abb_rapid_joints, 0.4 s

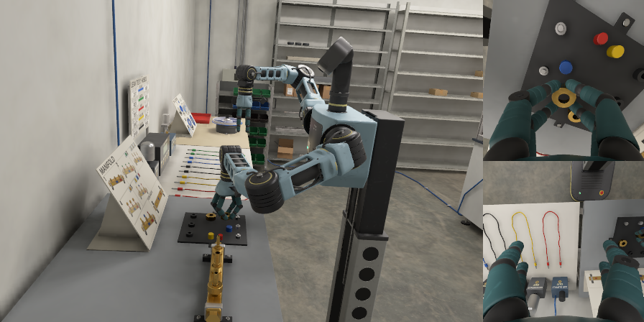R joints -3 119 23 121 -56 90 127, 363 -307 299, 0 0 -100, 0 100 0, 112, tips 19 -66 131, 19 66 131, -19 66 131, -19 -66 131. L joints 66 28 -80 107 -112 93 102, 407 51 53, 1 0 -100, 90 44 1, 6, tips 20 10 129, 19 -12 130, -19 -15 130, -19 16 131. Torso joints 756. Base. Camera 396 1271 639, -2 -95 -30, -100 0 7
T_ROB_R: MoveAbsJ [-3.2,118.7,22.8,120.5,-56.0,90.2,127.4], vmax, fine, tool0;
T_ROB_R: g_MoveTo 111.7;
T_ROB_R: Set_thumb [18.6,-65.9,131.2];
T_ROB_R: Set_index [18.6,65.7,131.2];
T_ROB_R: Set_middle [-18.6,65.7,131.2];
T_ROB_R: Set_ring [-18.6,-65.7,131.2];
T_ROB_L: MoveAbsJ [65.7,28.3,-80.4,106.9,-111.5,93.4,102.4], vmax, fine, tool0;
T_ROB_L: g_MoveTo 6.1;
T_ROB_L: Set_thumb [19.8,10.4,129.4];
T_ROB_L: Set_index [18.6,-11.8,129.6];
T_ROB_L: Set_middle [-18.6,-14.7,130.5];
T_ROB_L: Set_ring [-18.6,16.2,130.5];
Set_torso [756.3];
Set_base [0.0,0.0,0.0];

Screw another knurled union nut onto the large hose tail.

T_ROB_L: MoveAbsJ [65.7,46.1,-71.6,116.0,-105.1,97.1,119.5], vmax, fine, tool0;
T_ROB_L: g_MoveTo 0.0;
T_ROB_L: Set_thumb [18.8,1.6,125.5];
T_ROB_L: Set_index [18.6,4.3,122.0];
T_ROB_L: Set_middle [-18.6,3.8,122.1];
T_ROB_L: Set_ring [-18.6,-1.2,122.9];
Set_base [-0.1,0.0,0.0];
